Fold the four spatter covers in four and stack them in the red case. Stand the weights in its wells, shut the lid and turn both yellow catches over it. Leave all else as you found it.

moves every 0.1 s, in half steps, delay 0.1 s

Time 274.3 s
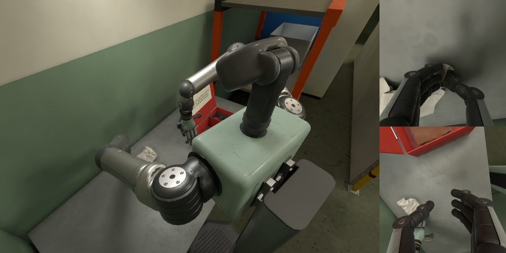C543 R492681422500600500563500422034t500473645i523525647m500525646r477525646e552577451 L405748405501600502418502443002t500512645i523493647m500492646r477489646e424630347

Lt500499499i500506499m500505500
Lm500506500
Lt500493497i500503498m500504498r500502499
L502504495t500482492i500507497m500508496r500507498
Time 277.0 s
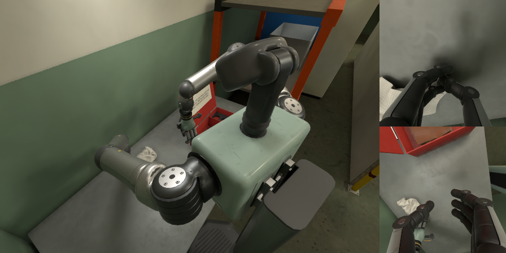C543 R492681422500600500563500422034t500473645i523525647m500525646r477525646e552577451 L404747404501600501418501443000t500500641i523510640m500487649r477501641e424629347

L504482498t500483489m500523490
L504476498
L504474498499502498500m500524490
L501478497i500501500r500501500
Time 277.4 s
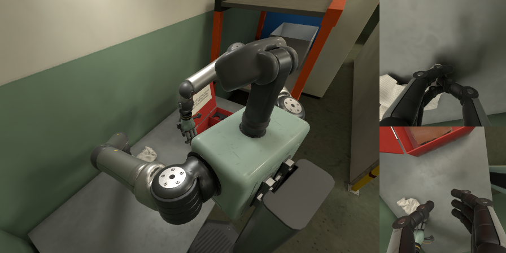C543 R492681422500600500563500422034t500473645i523525647m500525646r477525646e552577451 L405743404501600501418501443000t500498641i523510640m500486649r477502641e422627345

L501480497
L501482497
L504486498r500501500
hold
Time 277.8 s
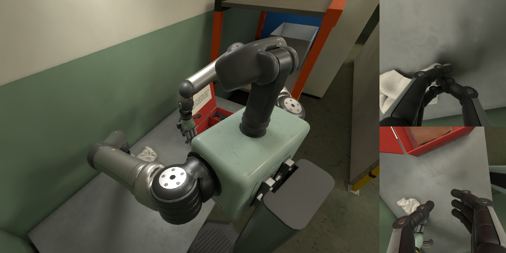C543 R492681422500600500563500422034t500473645i523525647m500525646r477525646e552577451 L404740404501600501418502443000t500498640i523511640m500486649r477502641e420625345

Lt500485490
L501498497
hold
Lt500485490i500501500m500525489
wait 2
L504490500500502500500m500526489
L506480504500504500500
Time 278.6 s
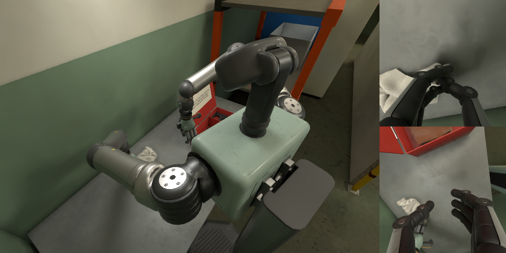C543 R492681422500600500563500422034t500473645i523525647m500525646r477525646e552577451 L405739404502600501417502444000t500497640i523511640m500486649r477503641e420624345

L509466511500508500500
L513456514500510500500r500501500
L514448518500512500500
L514442518500512500500
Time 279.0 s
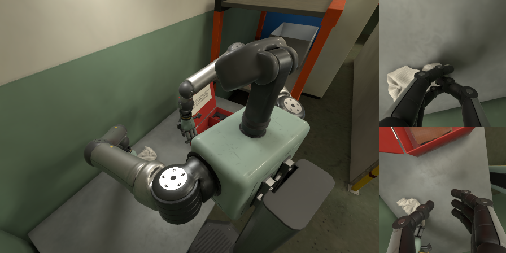C543 R492681422500600500563500422034t500473645i523525647m500525646r477525646e552577451 L407731408502600501413502450000t500497640i523512640m500485650r477503641e419619345

L516440517500512500500
L515442515500514500500
L516442513500516500500e503460512
L518440512500520500500
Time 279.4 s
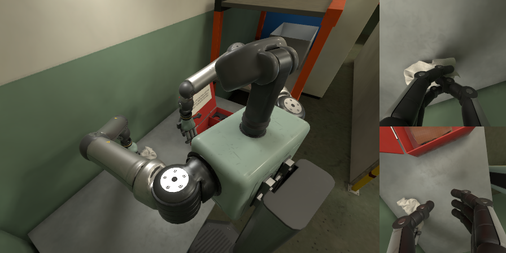C543 R492681422500600500563500422034t500473645i523525647m500525646r477525646e552577451 L410718412502600501409502460000t500497640i523512640m500485650r477504641e418610346

L517438510498522501500
L516440506498522501500
L518440506501522502500
L517440504501522502500
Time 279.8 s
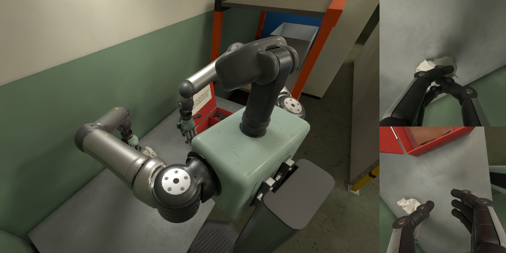C543 R492681422500600500563500422034t500473645i523525647m500525646r477525646e552577451 L413705414501600500403501476000t500496640i523512640m500485650r477504641e418602346

L515438505500522500500
L516438506500522500500
L519440505498522501500
L519440505498522501500
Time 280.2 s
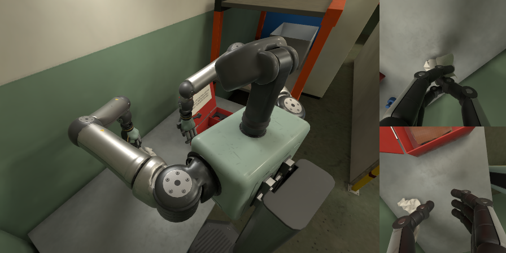C543 R492681422500600500563500422034t500473645i523525647m500525646r477525646e552577451 L416692415500600500400500492000t500496640i523512640m500485650r477504641e418594346

L517438504500522500500t500486491
L516438502500522500500e510456504
L517438499498522501500e519440509
L519440498498522501500m500527489e519448509
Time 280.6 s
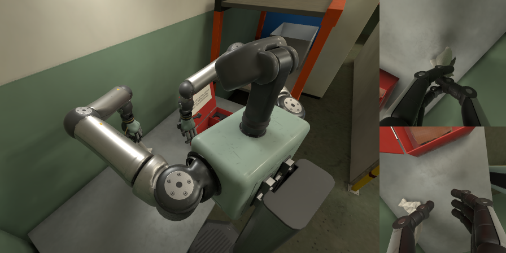C543 R492681422500600500563500422034t500473645i523525647m500525646r477525646e552577451 L420679416500600500400500509000t500496640i523512640m500485650r477504641e420583346

L520440500500522500500i500501500e514460503
L520442496500522500500e513460501
L520440491500522500500e519446498
L522442491500522500500
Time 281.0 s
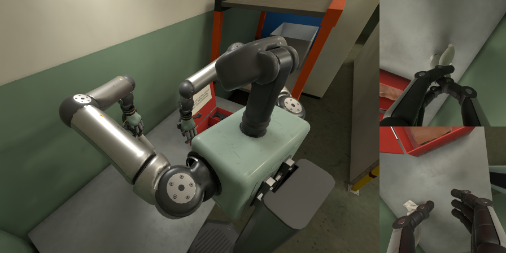C543 R492681422500600500563500422034t500473645i523525647m500525646r477525646e552577451 L424666416500600500403500525000t500496640i523512640m500485650r477504641e423572345

L521440489500522500500
L521442487498522501500t500486491
L523442488497524499500r500501500e521456493
L523442488499524498500e525448492
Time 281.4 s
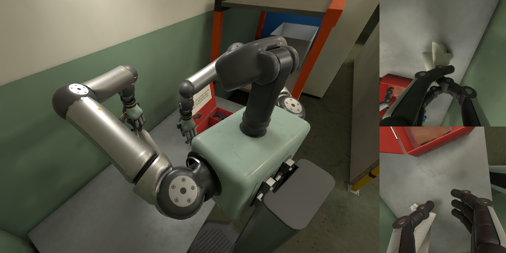C543 R492681422500600500563500422034t500473645i523525647m500525646r477525646e552577451 L428654414500600500409500542000t500495640i523512640m500485650r477504641e425563342

L522440486500522500500m500528488e523454488
L524442485500522500500t500486490e519464490
L522444486500522500500
L522442486500524500500
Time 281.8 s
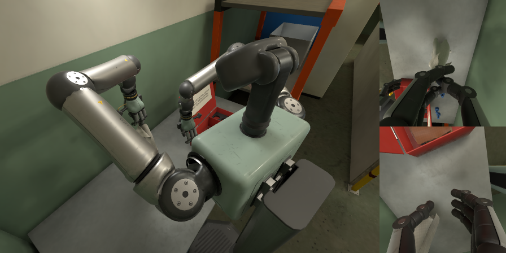C543 R492681422500600500563500422034t500473645i523525647m500525646r477525646e552577451 L433641412500600500418500557000t500495640i523512640m500485650r477505641e429553338

L522442486498524501500e528458490
L522442486498522501500e537452491
L523444488499520498500e533460490
L521446489499520498500
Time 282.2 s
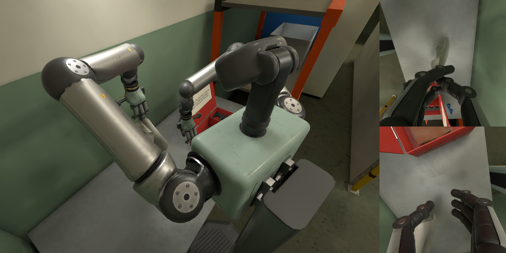C543 R492681422500600500563500422034t500473645i523525647m500525646r477525646e552577451 L437629409500600500429500570000t500495639i523512640m500484650r477505641e435544334

L517456488500518500500
L513468490500512500500
L508482494500508500500
hold
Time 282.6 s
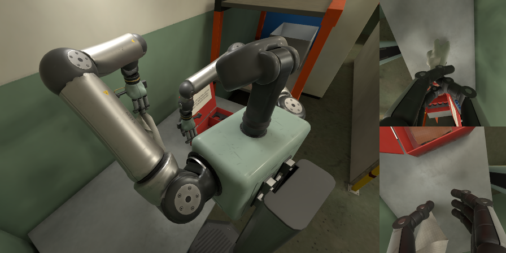C543 R492681422500600500563500422034t500473645i523525647m500525646r477525646e552577451 L440622408500600500436500577000t500495639i523512640m500484650r477505641e438540332

L501498497
L501498497
hold
Lm500529488
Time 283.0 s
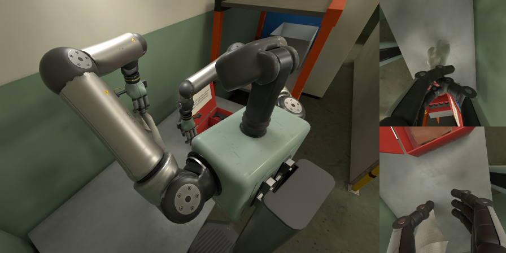C543 R492681422500600500563500422034t500473645i523525647m500525646r477525646e552577451 L440622408500600500437500577000t500495639i523512640m500484651r477505641e438540332

hold
hold
hold
hold
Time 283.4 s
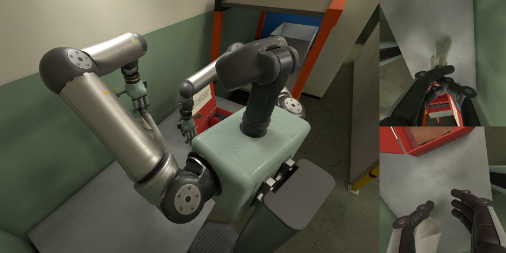C543 R492681422500600500563500422034t500473645i523525647m500525646r477525646e552577451 L440622408500600500437500577000t500495640i523512640m500485651r477505641e438540332

hold
hold
hold
hold
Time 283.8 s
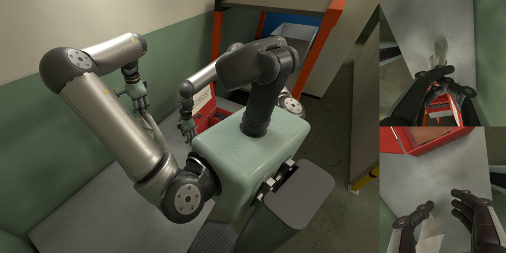C543 R492681422500600500563500422034t500473645i523525647m500525646r477525646e552577451 L440622408500600500436500577000t500495640i523512640m500485651r477505641e438540332

hold
hold
hold
hold
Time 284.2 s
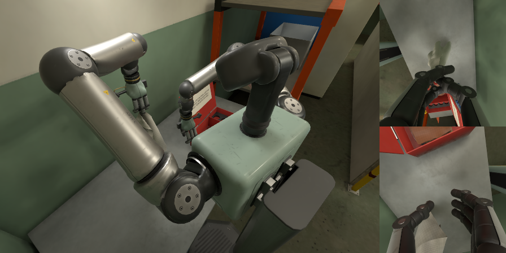C543 R492681422500600500563500422034t500473645i523525647m500525646r477525646e552577451 L440622408500600500436500577000t500495640i523512640m500485651r477505641e438540332

hold
hold
hold
hold
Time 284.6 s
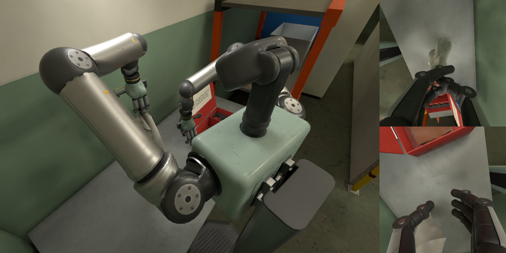C543 R492681422500600500563500422034t500473645i523525647m500525646r477525646e552577451 L440622408500600500436500577000t500495640i523512640m500485651r477505641e438540332

hold
hold
hold
hold
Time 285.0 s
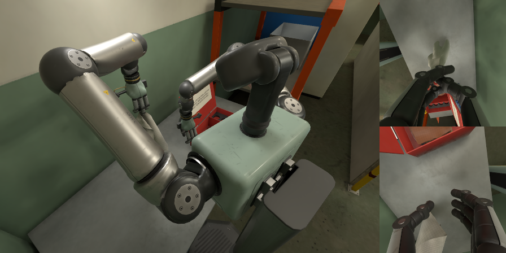C543 R492681422500600500563500422034t500473645i523525647m500525646r477525646e552577451 L440622408500600500436500577000t500495640i523512640m500485651r477505641e438540332

hold
hold
hold
hold
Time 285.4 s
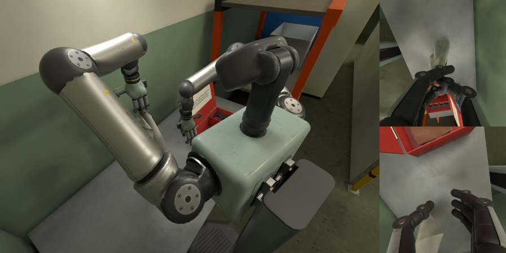C543 R492681422500600500563500422034t500473645i523525647m500525646r477525646e552577451 L440622408500600500436500577000t500495640i523512640m500485651r477505641e438540332

hold
hold
hold
hold
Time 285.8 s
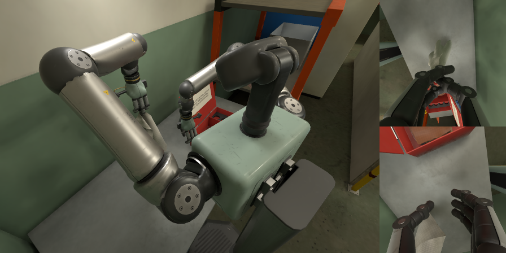C543 R492681422500600500563500422034t500473645i523525647m500525646r477525646e552577451 L440622408500600500436500577000t500495640i523512640m500485651r477505641e438540332

hold
hold
hold
hold
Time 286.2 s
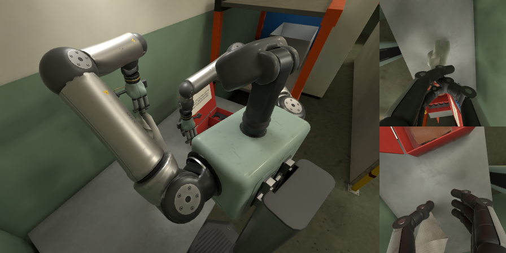C543 R492681422500600500563500422034t500473645i523525647m500525646r477525646e552577451 L440622408500600500436500577000t500495640i523512640m500485651r477505641e438540332

hold
hold
hold
hold
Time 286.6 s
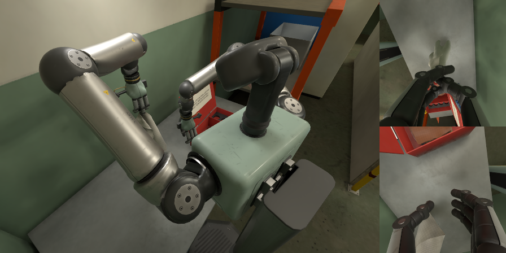C543 R492681422500600500563500422034t500473645i523525647m500525646r477525646e552577451 L440622408500600500436500577000t500495640i523512640m500485651r477505641e438540332

hold
hold
hold
hold
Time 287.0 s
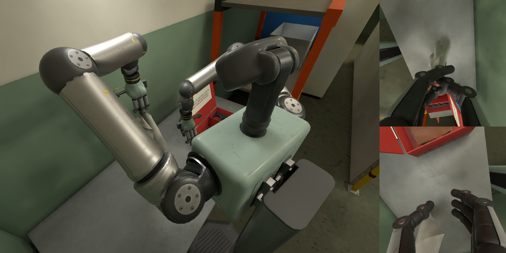C543 R492681422500600500563500422034t500473645i523525647m500525646r477525646e552577451 L440622408500600500436500577000t500495640i523512640m500485651r477505641e438540332

hold
hold
hold
hold
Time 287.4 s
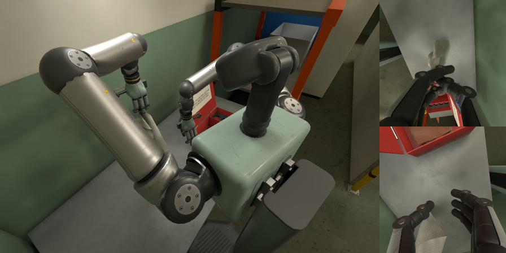C543 R492681422500600500563500422034t500473645i523525647m500525646r477525646e552577451 L440622408500600500436500577000t500495640i523512640m500485651r477505641e438540332

hold
hold
hold
hold
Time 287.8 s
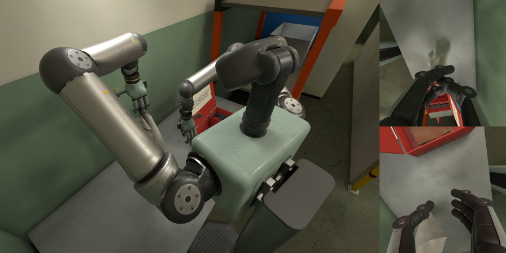C543 R492681422500600500563500422034t500473645i523525647m500525646r477525646e552577451 L440622408500600500436500577000t500495640i523512640m500485651r477505641e438540332

hold
hold
hold
hold
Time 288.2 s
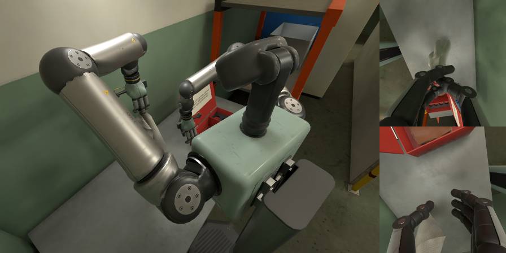C543 R492681422500600500563500422034t500473645i523525647m500525646r477525646e552577451 L440622408500600500436500577000t500495640i523512640m500485651r477505641e438540332

hold
hold
hold
hold
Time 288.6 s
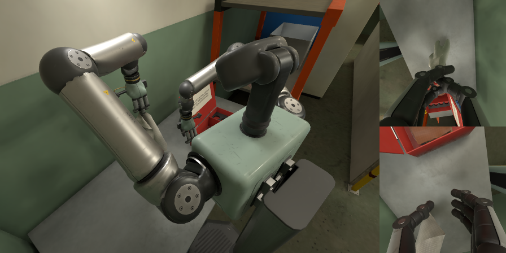C543 R492681422500600500563500422034t500473645i523525647m500525646r477525646e552577451 L440622408500600500436500577000t500495640i523512640m500485651r477505641e438540332

hold
hold
hold
hold
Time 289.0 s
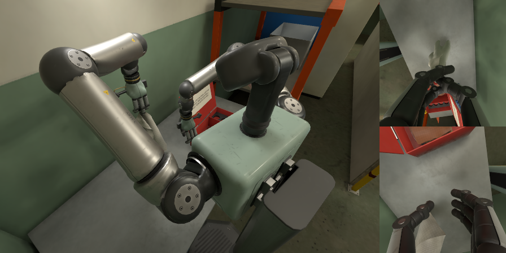C543 R492681422500600500563500422034t500473645i523525647m500525646r477525646e552577451 L440622408500600500436500577000t500495640i523512640m500485651r477505641e438540332

hold
hold
hold
hold
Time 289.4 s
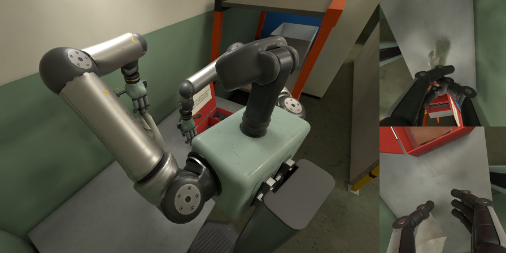C543 R492681422500600500563500422034t500473645i523525647m500525646r477525646e552577451 L440622408500600500437500577000t500495640i523512640m500485651r477505641e438540332

hold
hold
hold
hold
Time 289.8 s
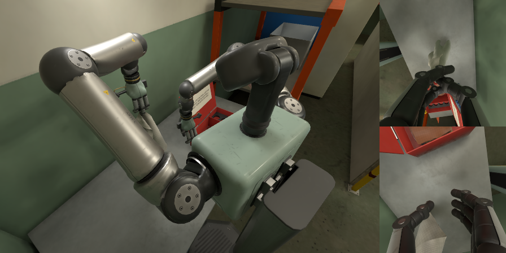C543 R492681422500600500563500422034t500473645i523525647m500525646r477525646e552577451 L440622408500600500436500577000t500495640i523512640m500485651r477505641e438540332

hold
hold
hold
hold
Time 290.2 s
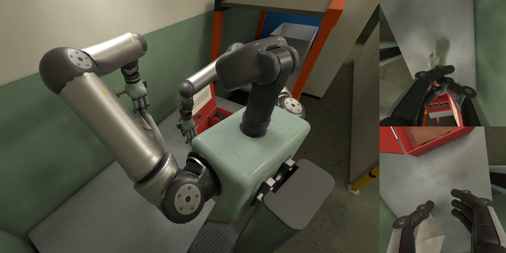C543 R492681422500600500563500422034t500473645i523525647m500525646r477525646e552577451 L440622408500600500436500577000t500495640i523512640m500485651r477505641e438540332

hold
hold
R501498497498502505500t500497500i500503500m500503500r500504500
R498496496495504509500t500495500i500505500m500505500r500505500
R498494496493504514500
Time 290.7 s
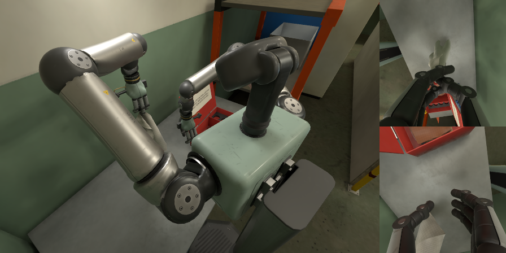C543 R492681422498600499562500421036t500472645i523526647m500526646r477526647e554577452 L440622408500600500437500577000t500495640i523512640m500485651r477505641e438540332

R497492499491506519500
R497492497489508520500
R497492497488508523500
R496492495488508523500
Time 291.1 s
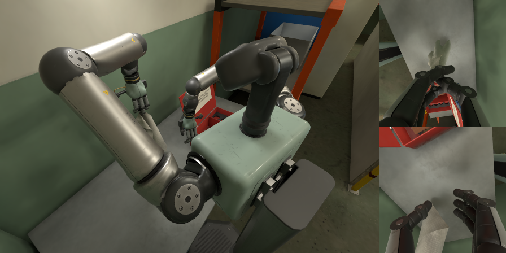C543 R490679422484598492558503418044t500469645i523530647m500530646r477530647e566581456 L440622408500600500437500577000t500495640i523512640m500485651r477505641e438540332

R494490496488508523500
R494492496488506523500
R494492496488506523500
R494492496488508523500
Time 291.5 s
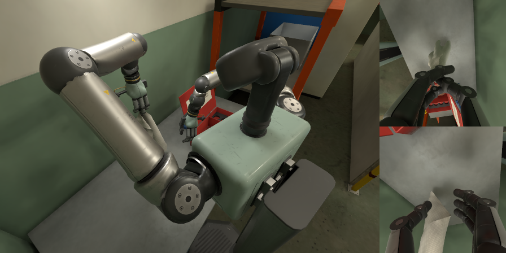C543 R488678421467593485553505415044t500468645i523530647m500530646r477530647e579587459 L440622408500600500436500577000t500495640i523512640m500485651r477505641e438540332

R496492495488508523500
R495492493489508524500
R493492494488508523500e550530500
R493492494488508523500e549524499
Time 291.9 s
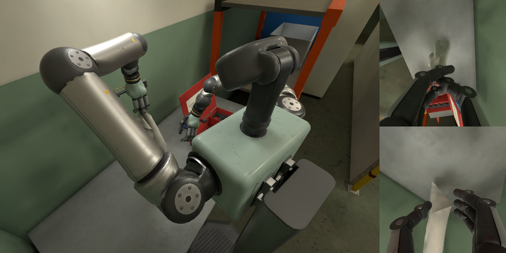C543 R487676421450584480546506411044t500468645i523530647m500530646r477530647e591593459 L440622408500600500436500577000t500495640i523512640m500485651r477505641e438540332

R493492494486508523500
R493494494486508523500
R494492496489508524500
R494492496489508524500
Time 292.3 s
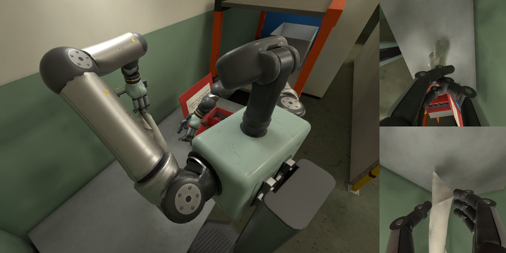C543 R485675420436573476540504408044t500468645i523530647m500530646r477530647e601600458 L440622408500600500436500577000t500495640i523512640m500485651r477505641e438540332

R493492494488506523500
R492492492488506523500
R493492494488508523500
R493492494488508523500
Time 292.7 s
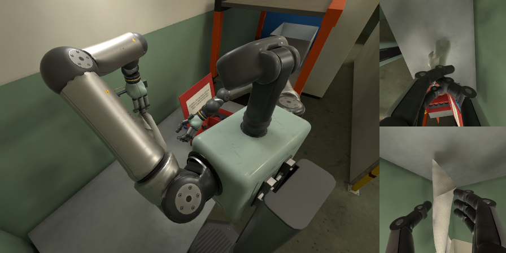C543 R483673420423558474534503406044t500468645i523530647m500530646r477530647e609606456 L440622408500600500436500577000t500495640i523512640m500485651r477505641e438540332

R493494494489506520500
R494496496492506517500
R497496497494504511500
R498496496496502506500
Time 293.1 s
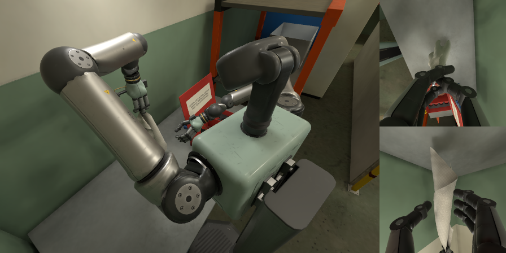C543 R482672419415547474530500404044t500468645i523530647m500530646r477530647e612610454 L440622408500600500436500577000t500495640i523512640m500485651r477505641e438540332

hold
hold
hold
hold
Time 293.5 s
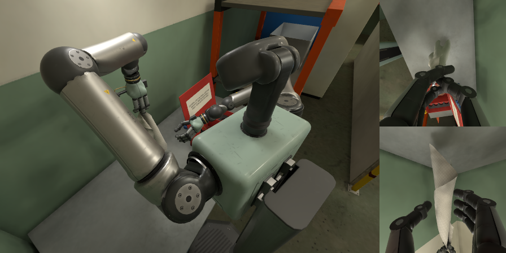C543 R481672419414544474529499404044t500468645i523530647m500530646r477530647e613611454 L440622408500600500436500577000t500495640i523512640m500485651r477505641e438540332

hold
R498498496
hold
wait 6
L500498496500504500500
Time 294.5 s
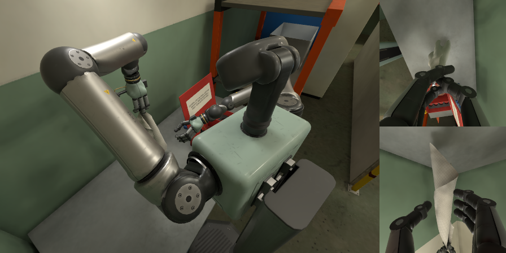C543 R481672419414544474529499404044t500468645i523530647m500530646r477530647e612611454 L440622408500600500436500577000t500495640i523512640m500485651r477505641e438540332

R498500494 L500500496500512500500
R495500493502498499500 L501500497500518500500r500501500
R493500494 L501500497500522500500
R493500494500498500500 L498500496500526500500
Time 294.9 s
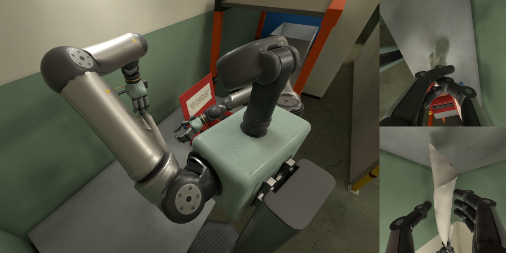C543 R480672419414544473530500404044t500468645i523530647m500530646r477530647e611611454 L440622408500600500446500584000t500495640i523512640m500485651r477505641e439539332

R493500494500498500500 L498502496500528500500
R493498494501496502500 L500502496500528500500
R495500493 L500500496500528500500t500486491
R494500492500498500500 L500500496500528500500
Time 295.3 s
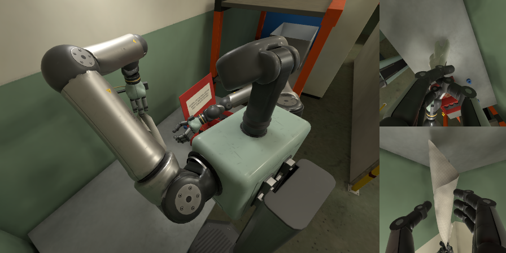C543 R479672418415544472532500405044t500468645i523530647m500530646r477530647e610612455 L440622408500600500463500593000t500495640i523512640m500485651r477506641e439539332

R492500492500498500500 L500502496500528500500
R491500495500496500500 L500502496500528500500t500485490m500530487
R493500494 L501502497500528500500r500501499
R493498494502498499500 L501502497500528500500
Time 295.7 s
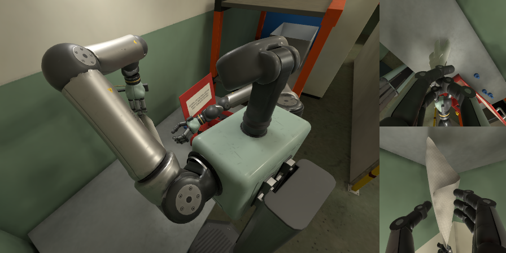C543 R477672417415544470534500406044t500468645i523530647m500530646r477530647e607612456 L440623408500600500486500599000t500494640i523512640m500484651r477506641e441538332

R492500492500496500500e485494506 L500500496500528500500
R492500492500496500500 L500500496500528500500
R493500494 L500500496500528500500m500531487
R493500494500498500500 L500500496500530500500
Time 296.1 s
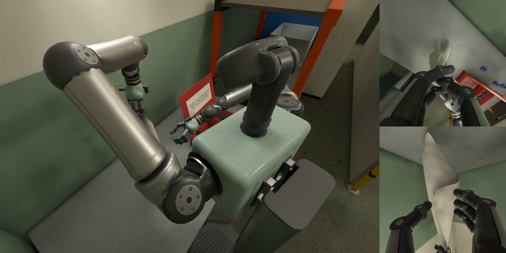C543 R475673416416544468536500407044t500468645i523530647m500530646r477530647e605612456 L440624408500600499508501600000t500494640i523512640m500484651r477506640e442537331

R493500494 L500500496500528500500e493506505
R493500494500496500500 L501502497502528499500
R493500494 L498502496500528500500
R492500492502498499500 L500502496500528500500
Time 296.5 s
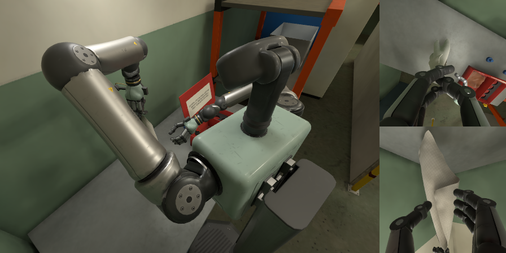C543 R474673416417544466538500407044t500468645i523530647m500530646r477530647e602612457 L440624408500600500529500596000t500494640i523512640m500484651r477506640e441537331

R494500492502498499500 L503500497500528500500
R495500493500496500500 L500500496500528500500e498506505
R493500494 L500500496500528500500
R491500495500498500500 L501502497500528500500e494508507
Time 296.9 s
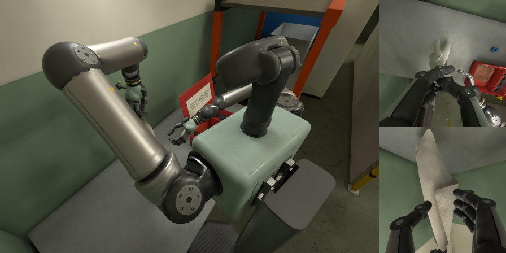C543 R472673415418544464540500408044t500468645i523530647m500530646r477530647e600612457 L440625408500600500549500587000t500494640i523512640m500484651r477506640e441538331

R493500494500498500500 L501502497500528500500
R493500494500496500500 L498502496500528500500
R492498492 L500502496500528500500
R492498492501498502500 L503500497500528500500e500504504
